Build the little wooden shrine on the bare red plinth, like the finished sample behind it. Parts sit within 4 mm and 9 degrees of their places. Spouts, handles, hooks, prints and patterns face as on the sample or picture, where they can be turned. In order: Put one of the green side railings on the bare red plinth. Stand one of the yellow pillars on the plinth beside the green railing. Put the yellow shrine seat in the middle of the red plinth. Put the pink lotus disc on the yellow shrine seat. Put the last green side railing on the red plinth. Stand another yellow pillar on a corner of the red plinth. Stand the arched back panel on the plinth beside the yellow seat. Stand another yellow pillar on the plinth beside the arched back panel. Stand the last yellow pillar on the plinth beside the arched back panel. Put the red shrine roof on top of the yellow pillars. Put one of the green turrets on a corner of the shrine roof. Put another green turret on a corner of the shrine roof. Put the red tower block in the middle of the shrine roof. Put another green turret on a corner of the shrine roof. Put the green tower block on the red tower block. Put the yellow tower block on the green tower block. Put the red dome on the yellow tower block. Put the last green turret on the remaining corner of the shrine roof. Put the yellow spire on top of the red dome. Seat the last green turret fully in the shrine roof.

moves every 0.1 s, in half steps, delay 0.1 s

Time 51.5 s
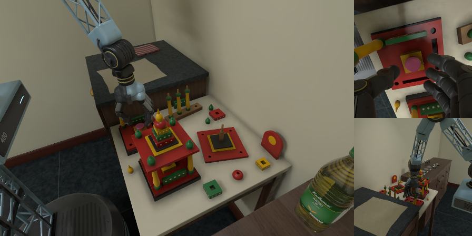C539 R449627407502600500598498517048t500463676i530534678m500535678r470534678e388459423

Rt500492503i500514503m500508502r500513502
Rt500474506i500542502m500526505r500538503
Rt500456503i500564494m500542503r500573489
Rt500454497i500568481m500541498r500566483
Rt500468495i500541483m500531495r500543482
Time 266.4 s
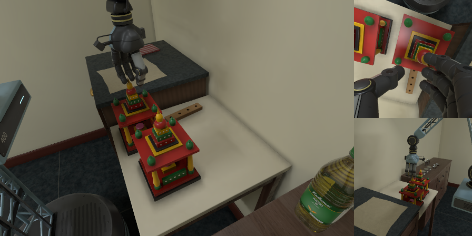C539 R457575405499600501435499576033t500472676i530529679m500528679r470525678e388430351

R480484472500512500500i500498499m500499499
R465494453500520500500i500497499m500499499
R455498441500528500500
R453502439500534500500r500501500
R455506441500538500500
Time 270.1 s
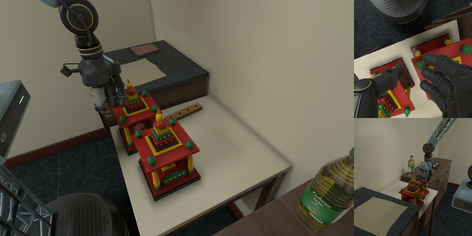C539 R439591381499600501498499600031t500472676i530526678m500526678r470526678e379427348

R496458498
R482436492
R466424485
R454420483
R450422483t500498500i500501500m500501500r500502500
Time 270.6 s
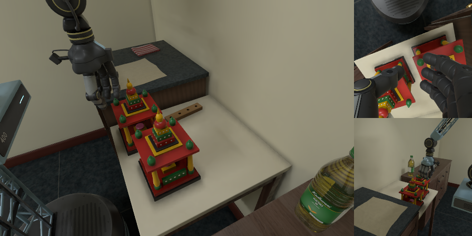C539 R434576379499600501498499600031t500472676i530526678m500526678r470526678e355423349

R454430483t500495500i500505500m500505500r500505500
R460442485t500491500i500508500m500508500r500508500
R470464487t500491500i500509500m500509500r500508500
R476484492i500506500m500506500
R488502494
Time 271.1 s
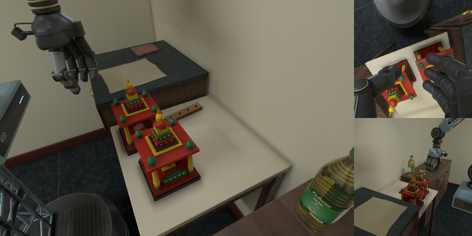C539 R423561375500600501498499600048t500464676i530535678m500535678r470534678e332423352

R496510498
R500510500
hold
hold
hold
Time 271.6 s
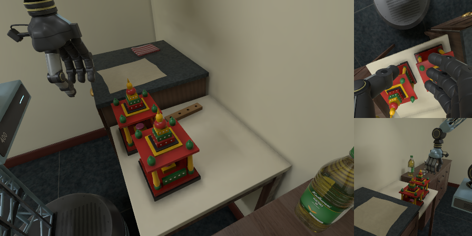C539 R422563375499600501498499600052t500461676i530536678m500536678r470536678e333423352

hold
hold
hold
hold
hold
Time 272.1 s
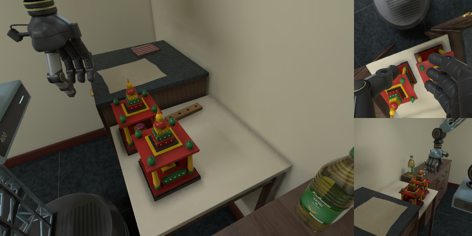C539 R422563375499600501498499600052t500461676i530536678m500536678r470536678e333423352

hold
hold
hold
hold
hold
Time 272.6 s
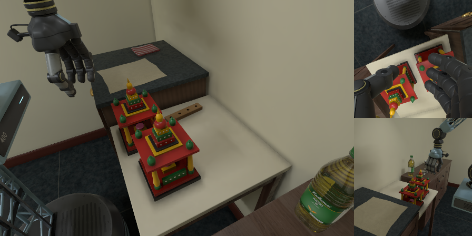C539 R422563375499600501498499600052t500461676i530536678m500536678r470536678e333423352

done
